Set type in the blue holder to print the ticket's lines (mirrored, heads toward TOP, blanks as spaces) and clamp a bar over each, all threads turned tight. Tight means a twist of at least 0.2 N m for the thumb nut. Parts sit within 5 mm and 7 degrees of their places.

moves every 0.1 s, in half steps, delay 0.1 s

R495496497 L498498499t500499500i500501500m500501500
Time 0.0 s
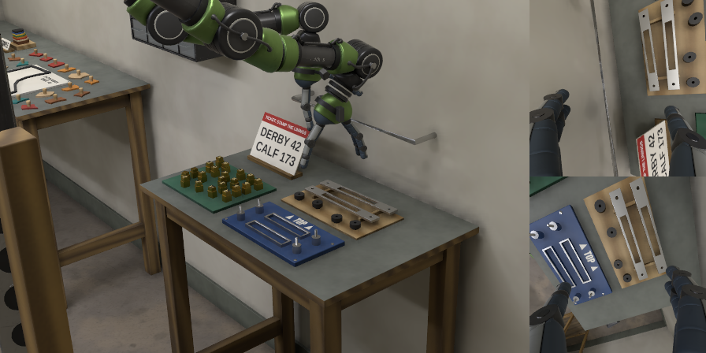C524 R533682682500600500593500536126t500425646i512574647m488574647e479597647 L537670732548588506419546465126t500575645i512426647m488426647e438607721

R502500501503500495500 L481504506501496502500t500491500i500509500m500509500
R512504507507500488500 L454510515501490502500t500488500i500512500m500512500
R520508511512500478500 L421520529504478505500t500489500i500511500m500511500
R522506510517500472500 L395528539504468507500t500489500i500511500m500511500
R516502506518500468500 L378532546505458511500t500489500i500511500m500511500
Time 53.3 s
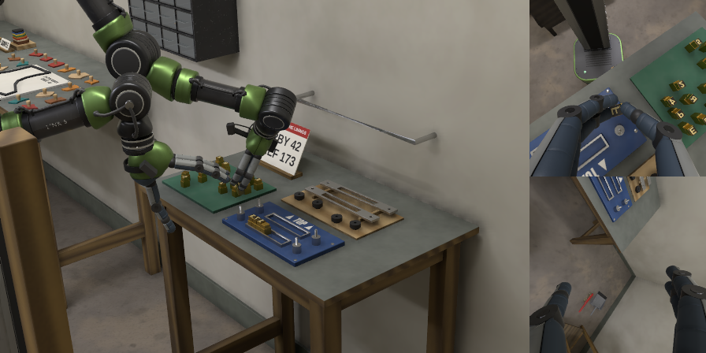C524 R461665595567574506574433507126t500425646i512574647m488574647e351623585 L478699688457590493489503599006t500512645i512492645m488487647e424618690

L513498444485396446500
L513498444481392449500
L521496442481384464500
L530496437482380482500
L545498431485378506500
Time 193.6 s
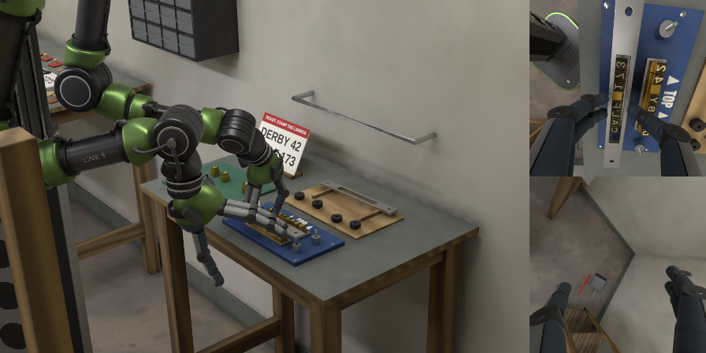C524 R487665542567574492574433492126t500425646i512574647m488574647e378623555 L494708662500600500580500561023t500521645i512480647m488480646e398627666

hold
hold
L499500498502500501500
L501500496503498503500
L503502495505498503500
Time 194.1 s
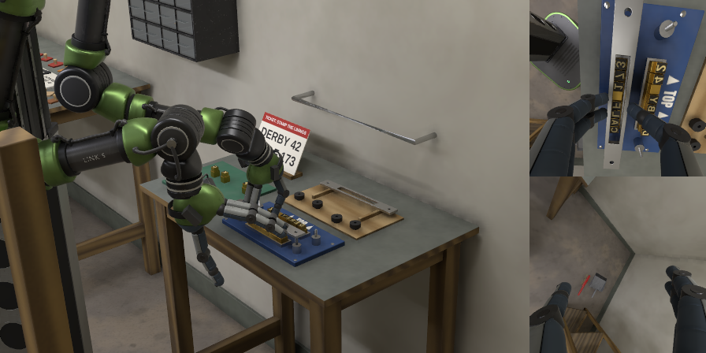C524 R487665542567574492574433492126t500425646i512574647m488574647e378623555 L494708662500600501580500561023t500521645i512480647m488480646e398627666

L503506495
L501510498
L499510498
L500512500
L498512501
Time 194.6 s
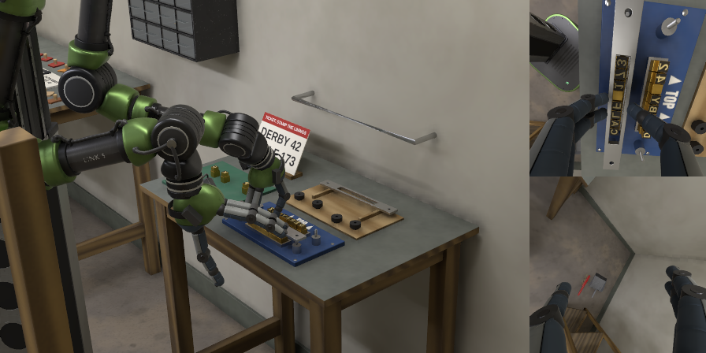C524 R487665542567574492574433492126t500425646i512574647m488574647e378623555 L494710662499600503579499561023t500521645i512480647m488480646e400628666

L498512501
L500512500
L500512500
L500512500
L500498500
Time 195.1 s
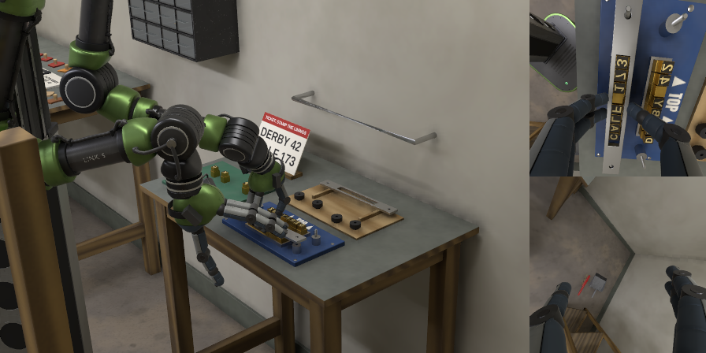C524 R487665542567574492574433492126t500425646i512574647m488574647e378623555 L494712662499600503579499561023t500520645i512480647m488480646e401628666

hold
hold
hold
hold
hold
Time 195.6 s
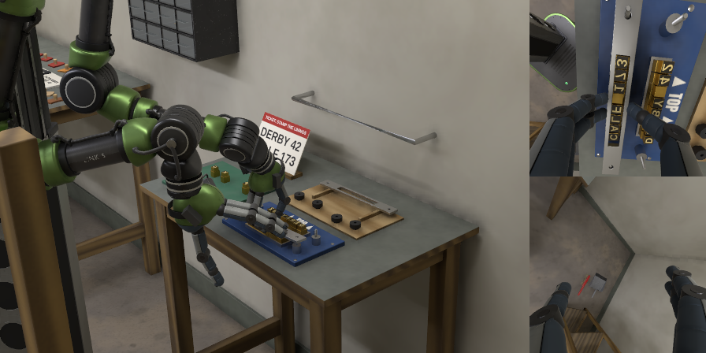C524 R487665542567574492574433492126t500425646i512574647m488574647e378623555 L494712662499600503579499561023t500520645i512480647m488480646e401628666

L498496499
hold
L499494498
L500494500
hold
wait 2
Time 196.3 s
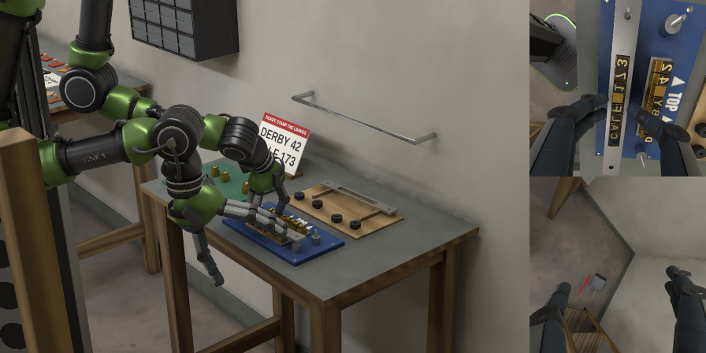C524 R487665543567574492574433492126t500425646i512574647m488574647e378623555 L494712662499600503579499561023t500520645i512480647m488480646e401628666

hold
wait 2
L499498498503500503500
L499500498509500508500
L499502496512500511500
L499506498
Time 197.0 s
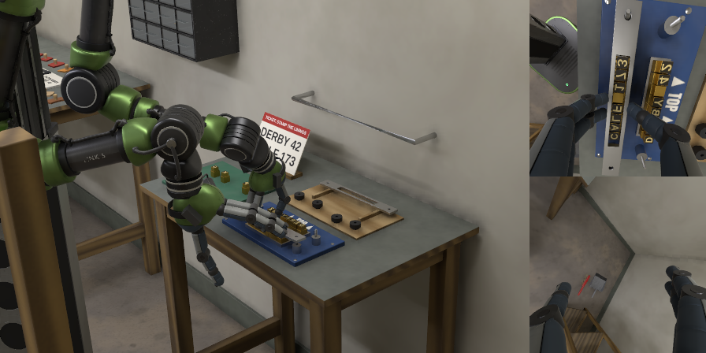C524 R487665543567574492574433492126t500425646i512574647m488574647e378623555 L494712661497600505579500561023t500520645i512480647m488480646e402628666

L499508498
L498510501502500501500
L498508501
L498506501
hold
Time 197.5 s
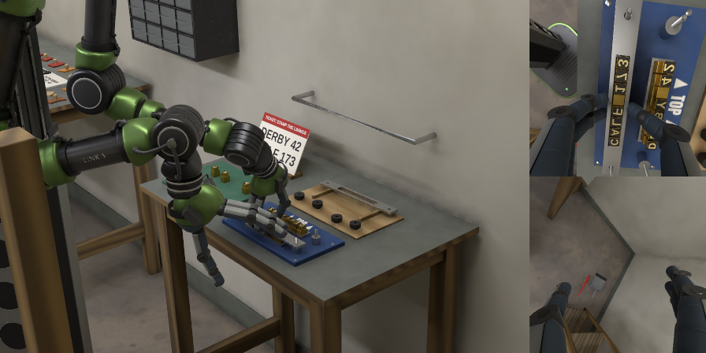C524 R487665542567574492574433492126t500425646i512574647m488574647e378623555 L494714661494599508579500561023t500520645i512480647m488480646e405629666

hold
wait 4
Lt500495498i500505498m500504499
Lt500499500i500501500m500501500
Lt500502500i500498500m500498500
Lt500503500i500497500m500497500
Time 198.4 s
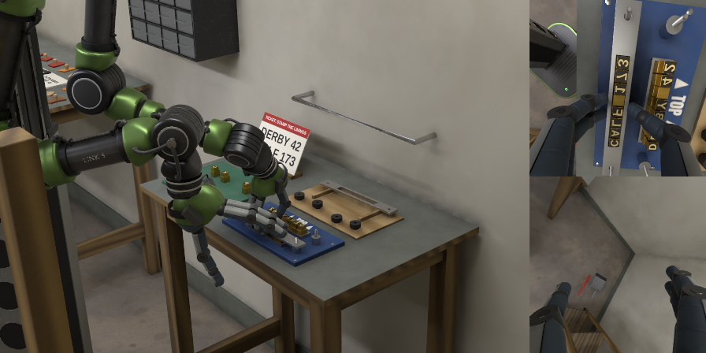C524 R487665542567574492574433492126t500425646i512574647m488574647e378623555 L494714661494599508579500561024t500521645i512480647m488479646e405629666

Lt500503500i500497500m500497500
hold
Lt500502500i500498500m500499500
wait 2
L499496498
L500482500
L503460503
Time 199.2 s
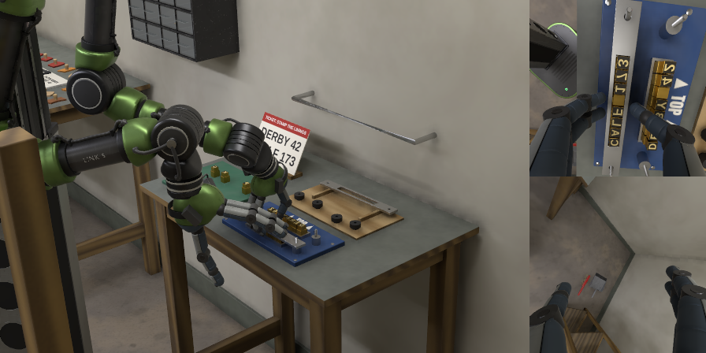C524 R487665542567574492574433492126t500425646i512574647m488574647e378623555 L494714661494599508579500561032t500525646i512475647m488476647e405629666

L524448520498500499500
L556452544
L586464569497498497500i500501500
L607478584497498497500
L613490590497498497500
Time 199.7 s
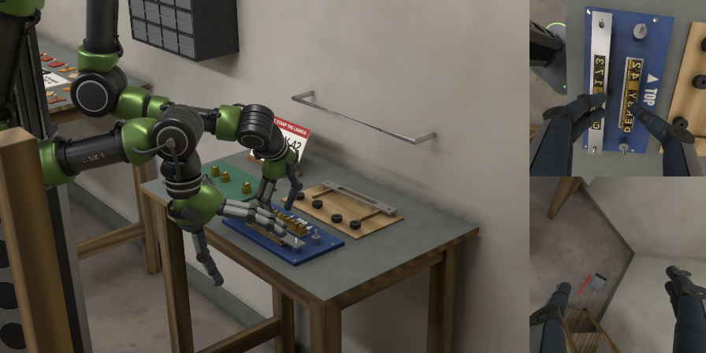C524 R487665542567574492574433492126t500425646i512574647m488574647e378623555 L502706668495600507579500562032t500525646i512476647m488476647e407630663

L616496593494498495500
L617498595494498495500
L617498595496498495500
L614496594496498495500
L616496593496498495500
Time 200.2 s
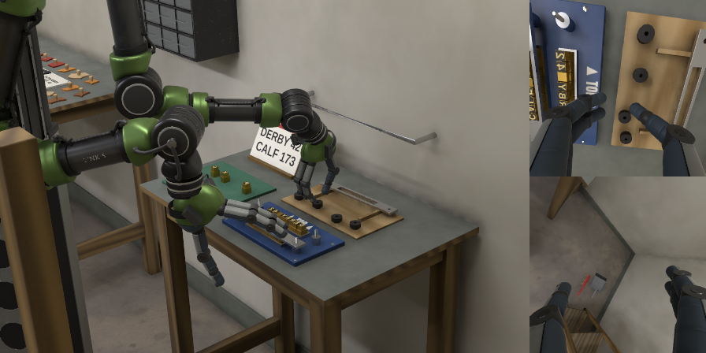C524 R487665542567574492574433492126t500425646i512574647m488574647e378623555 L528705688497600503578501563032t500525646i512476647m488476647e433631662

L614500592496498495500
L611508589496498495500
L589518572
L560526549499498496500
L528526525
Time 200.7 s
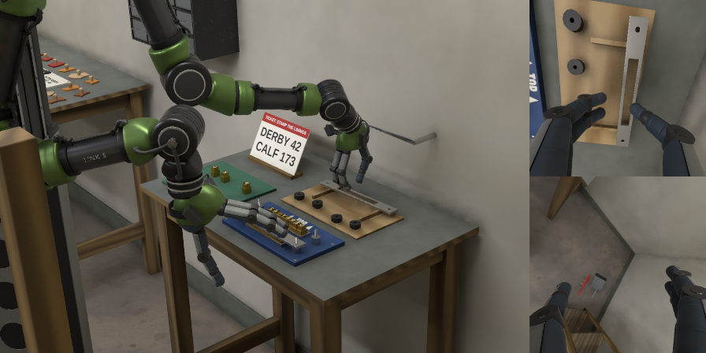C524 R487665543567574492574433492126t500425646i512574647m488574647e378623555 L547707703499600500577501564032t500525646i512476647m488476647e452628668

L509518510
hold
hold
hold
hold
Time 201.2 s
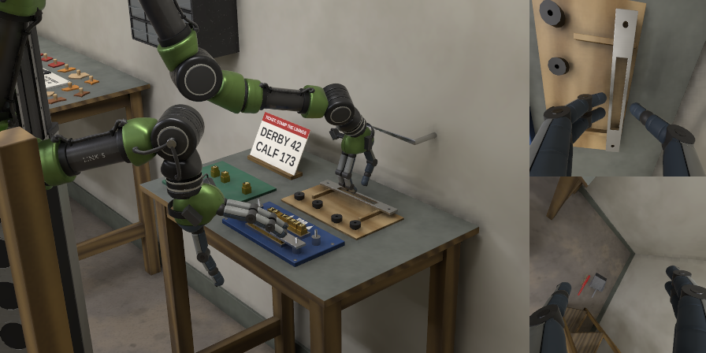C524 R487665543567574492574433492126t500425646i512574647m488574647e377623555 L549710705500600500577500564032t500525646i512476647m488476647e458625670

hold
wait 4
L498498499
hold
hold
L498510499
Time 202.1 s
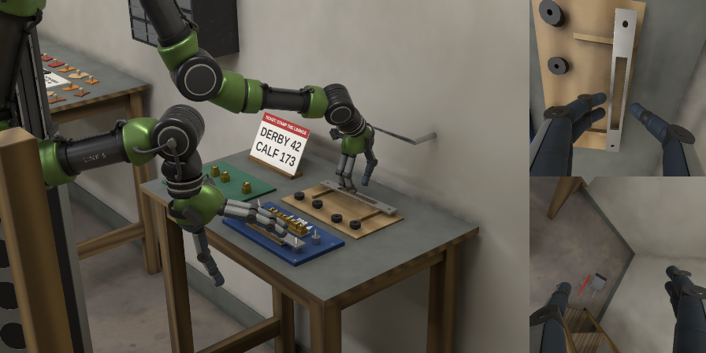C524 R487665543567574492574433492126t500425646i512574647m488574647e378623555 L550710705500600500577500564032t500525646i512476647m488476647e458625670

L499524496
L499534496
L499538498t500496500i500505500m500504500
L499530498t500495500i500506500m500505500
L498520499t500495500i500506500m500505500
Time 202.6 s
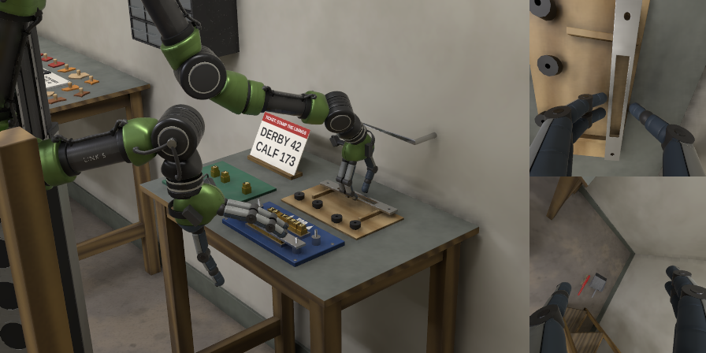C524 R487665543567574492574433492126t500425646i512574647m488574647e378623555 L550716704500600500577500564027t500523646i512479647m488479647e461624671

Lt500495500i500501500m500505500
Lt500497499i500503499m500502499
Lt500493497i500506497m500504498
Lt500489496i500510497m500507498
Lt500489496m500508498
hold
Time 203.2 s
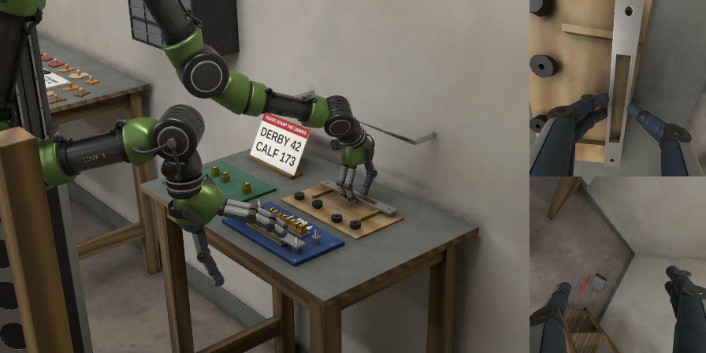C524 R487665543567574492574433492126t500425646i512574647m488574647e378623555 L550717704500600500577500564023t500521645i512481647m488480646e461624671

L498496501i500509497
L498478501
L494456495
L479436483
L454432463500502500500
L426444444
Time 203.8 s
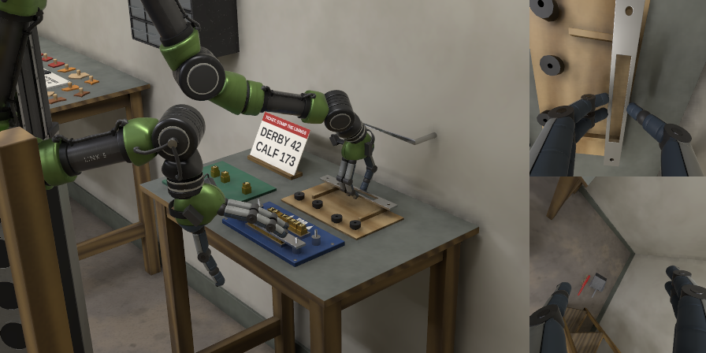C524 R487665543567574492574433492126t500425646i512574647m488574647e377623555 L548711703500600500577500564023t500521645i512481647m488480647e455627669

L407462429500504500500
L394480420
L389490418
L388496416498502501500
L389498418498504501500
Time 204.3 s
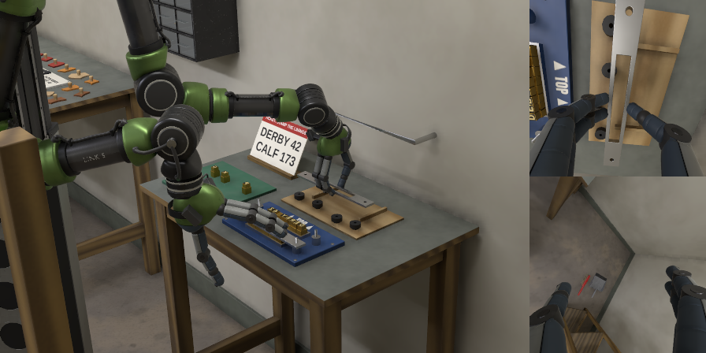C524 R487665542567574492574433492126t500425646i512574647m488574647e378623555 L530706689500600500578499563023t500521645i512481647m488480647e431631662

L389500418
L392500421
L405502430500502500500
L421502444
L448506463
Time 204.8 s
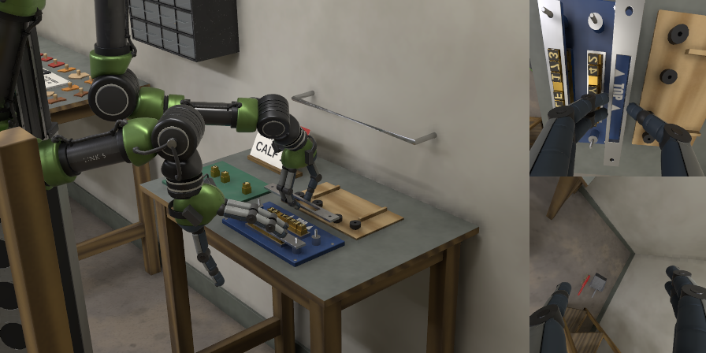C524 R487665542567574492574433492126t500425646i512574647m488574647e378623555 L511706675500600500579500561023t500521645i512481647m488480647e413631660

L469508478
hold
L494504495
hold
hold
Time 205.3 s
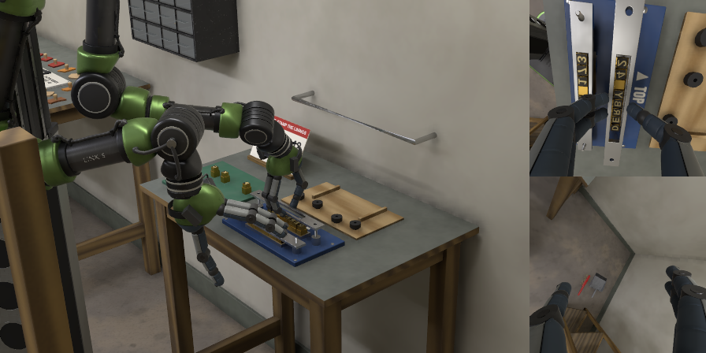C524 R487665543567574492574433492126t500425646i512574647m488574647e378623555 L505707670500600500579500561023t500521645i512481647m488480647e407630661

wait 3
L500498500
L501500502
hold
hold
L500498500
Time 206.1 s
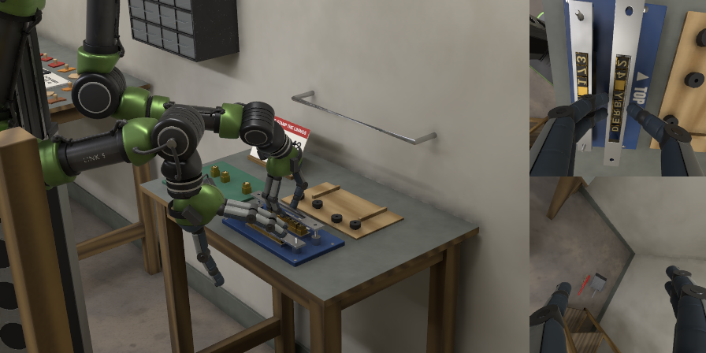C524 R487665543567574492574433492126t500425646i512574647m488574647e378623555 L505708670500600500579500561023t500521645i512481647m488480647e407630661

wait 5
L499498498
L501500498501500502500
L501502498
L499506498
L499510498
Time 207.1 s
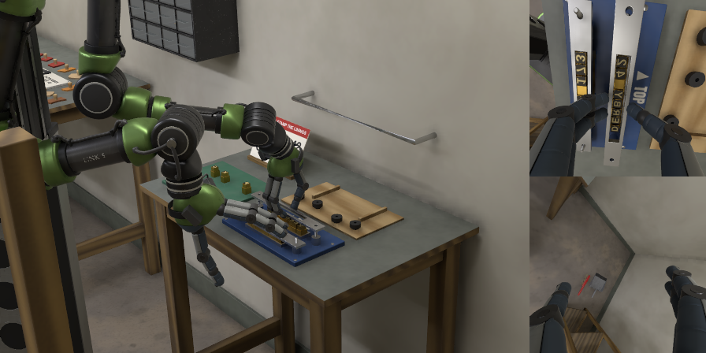C524 R487665542567574492574433492126t500425646i512574647m488574647e378623555 L505708670499600500579500561023t500521645i512481647m488480647e408630661

L498512499
L500512500
L498512501m500509497
L500512500
L498512501
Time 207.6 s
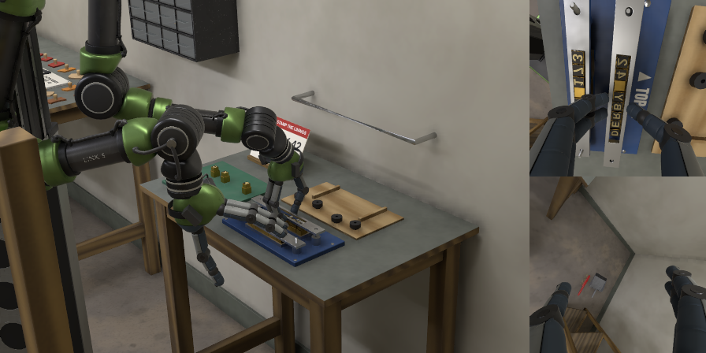C524 R487665543567574492574433492126t500425646i512574647m488574647e378623555 L505711670499600500579500561023t500521645i512481647m488480647e409630661

L500512500
L498514501
hold
L498506499
hold
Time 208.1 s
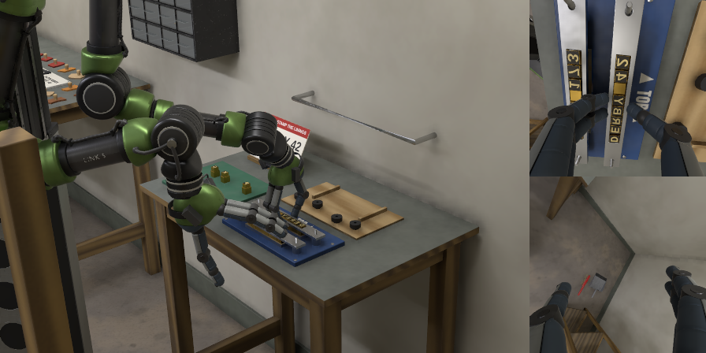C524 R487665542567574492574433492126t500425646i512574647m488574647e378623555 L505713670499600500579500561023t500521645i512481647m488480646e410630661

hold
hold
L500498500
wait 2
L500500500t500495499i500505499m500504499
Lt500499500i500501500m500501500
Lt500502500i500498500m500498500
